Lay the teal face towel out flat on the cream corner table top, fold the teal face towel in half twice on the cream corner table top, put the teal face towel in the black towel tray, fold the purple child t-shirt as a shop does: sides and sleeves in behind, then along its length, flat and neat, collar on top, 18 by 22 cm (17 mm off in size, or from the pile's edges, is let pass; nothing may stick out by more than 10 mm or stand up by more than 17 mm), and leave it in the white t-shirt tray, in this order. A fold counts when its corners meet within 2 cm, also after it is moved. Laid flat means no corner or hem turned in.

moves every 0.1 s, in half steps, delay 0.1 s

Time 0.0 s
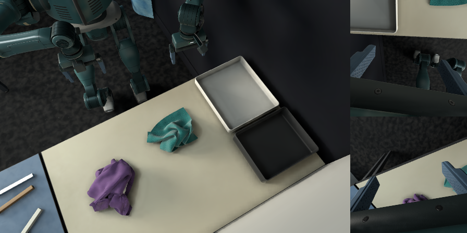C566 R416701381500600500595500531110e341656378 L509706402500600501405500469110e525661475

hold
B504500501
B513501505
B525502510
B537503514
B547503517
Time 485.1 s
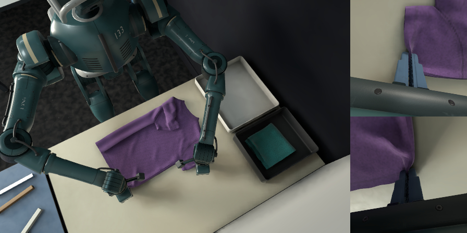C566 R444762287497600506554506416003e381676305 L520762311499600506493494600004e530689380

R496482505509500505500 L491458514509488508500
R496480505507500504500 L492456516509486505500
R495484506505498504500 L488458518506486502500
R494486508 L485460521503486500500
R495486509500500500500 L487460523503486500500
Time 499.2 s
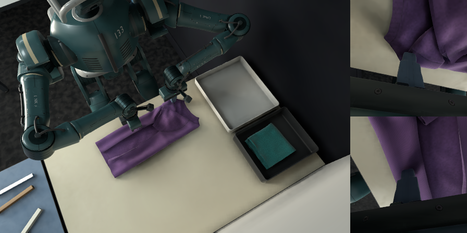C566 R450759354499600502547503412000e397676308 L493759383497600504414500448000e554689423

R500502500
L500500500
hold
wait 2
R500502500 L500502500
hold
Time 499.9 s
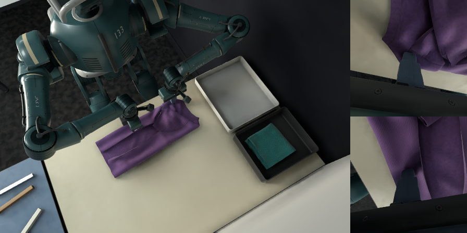C566 R451760354499600502548502412000e398677308 L492761383498600503414500449000e554689422

R500504500 L500504500
hold
L502502501
L503502503
R500502500 L506502505
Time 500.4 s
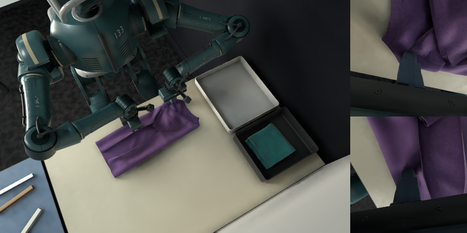C566 R451761354499600502548502412000e398677308 L493762383498600503414500449000e554690422

L509502505
L511502506
R500502500 L511502506
L509504508
R500504500 L511502509
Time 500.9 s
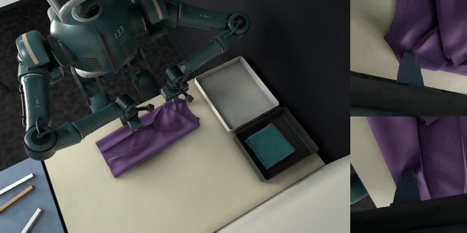C566 R451761354499600502548502412000e398677308 L495762384498600503414500449000e554689426

L511502509
R500502500 L511504506500500500500
L507502504
L505502504
hold
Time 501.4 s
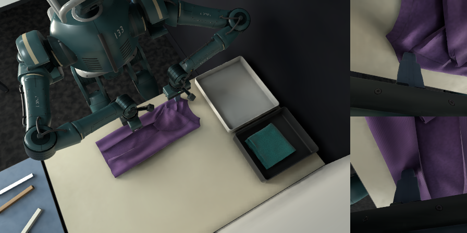C566 R451761354499600502548502412000e398677308 L497762385498600503414500449000e555689429

hold
R500486500 L502486501504500501500
R500468500500502500500 L502468501507500504500
R501448496500504500500 L498448499507500504500
R503440490500508500510 L497440495507500504510
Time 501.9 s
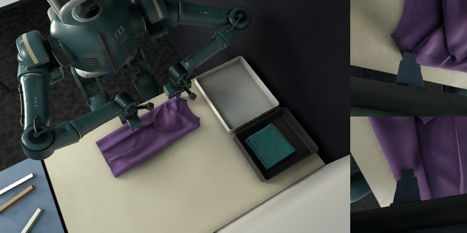C566 R451756354499600502547502412000e397675308 L497757386496600506414500448000e555687430

R508454475500518500507 L493454489506500502507
R511476462500528500508 L490474484501500498505
R513488456500532500500 L487486481
R512490458501532498500 L487490481498502499505
R512492458501534498500 L487494481
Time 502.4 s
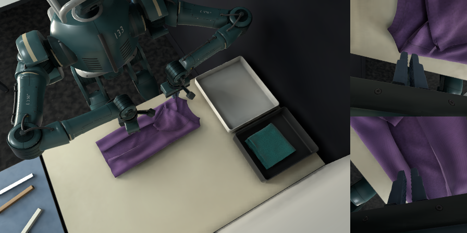C566 R453747345500600502527502404009e392670307 L495747382496600509414501449008e555683425

R513496456498534499504 L485494480500502497500
R512496458498532499500 L485494480
R512496458500532500503 L484496479498500499504
R512496458500532500500 L484496479498500499500
R510498459501532498500 L484498479500502497503
